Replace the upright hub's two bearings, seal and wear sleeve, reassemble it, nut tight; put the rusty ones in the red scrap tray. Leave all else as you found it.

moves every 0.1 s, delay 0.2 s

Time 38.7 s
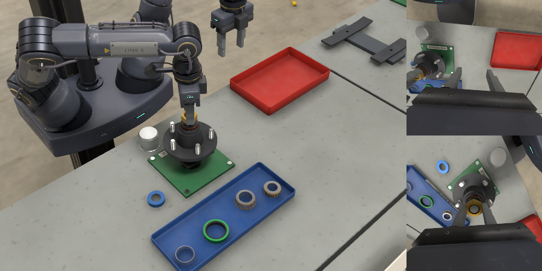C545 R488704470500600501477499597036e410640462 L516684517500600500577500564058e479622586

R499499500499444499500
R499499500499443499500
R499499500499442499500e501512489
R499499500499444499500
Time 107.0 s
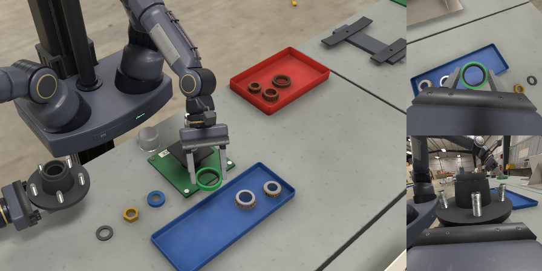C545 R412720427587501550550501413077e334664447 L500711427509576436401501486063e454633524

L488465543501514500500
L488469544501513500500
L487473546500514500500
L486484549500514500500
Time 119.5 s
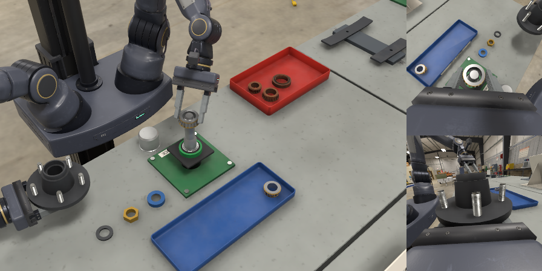C545 R412720427587501550550501413077e334664447 L487706468481577439405500531054e467619563

L500514503
L500513502500501500500
L499511502500508500500
L499509502500516500500
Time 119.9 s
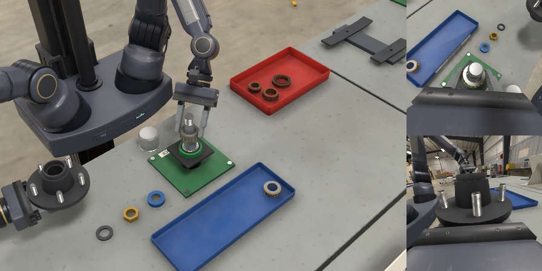C545 R412720427587501550550501413077e334664447 L487718468481577439405501531054e469621556

L499508502499524501500
L498509502499530500500
L499510503500531500500
L499513504501532499500
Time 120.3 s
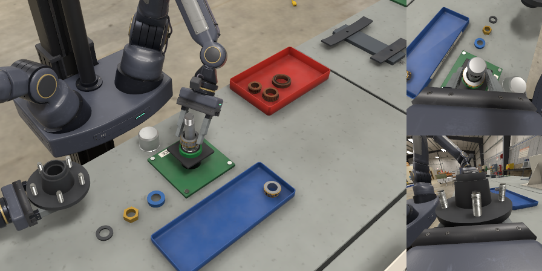C545 R412720427587501550550501413077e334664447 L487722468467576445414500551054e474624549

L500515504501530498500
L500513503500525499500
L501505504500514499500
L501505503
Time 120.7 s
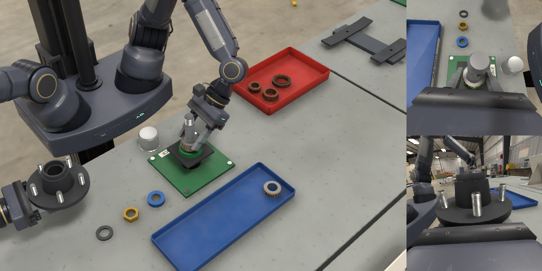C545 R412720427587501550550501413077e334664447 L486726469445576466447500585053e482631537

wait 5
L501502502
L501501502500501499510
L501500502500501499508
hold
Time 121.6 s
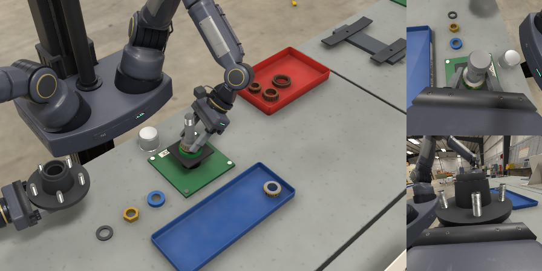C545 R412720427587501550550501413077e334664447 L486726469441576472457500590053e483633535

L500499502
hold
hold
hold
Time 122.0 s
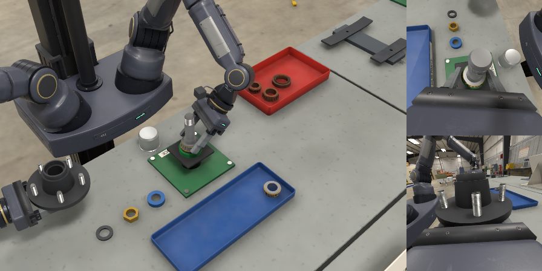C545 R412720427587501550550501413077e334664447 L486727469442576472457500590061e483633535

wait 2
L500483502e493495503
L500465502
L500454502
L501449502
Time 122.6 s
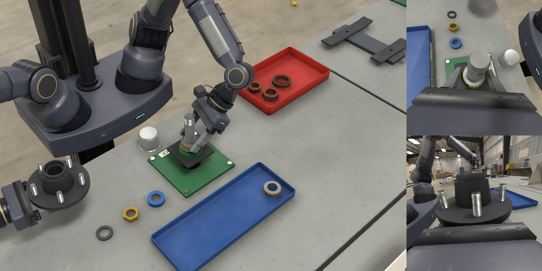C545 R412720427587501550550501413077e334664447 L486724469442577473457500591061e482632535

L502447501500500500500
L507450499500498500497
L523468491500491500500
L540489483500485500500
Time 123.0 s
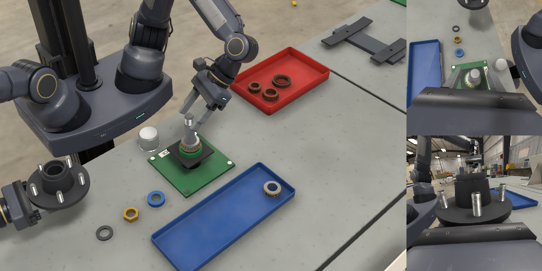C545 R412720427587501550550501413077e334664447 L487702469442577472457500590061e478626544

L547507479500482501500
L547517479499481500500
L546523480499481500500e513518476
L546526480500481500500
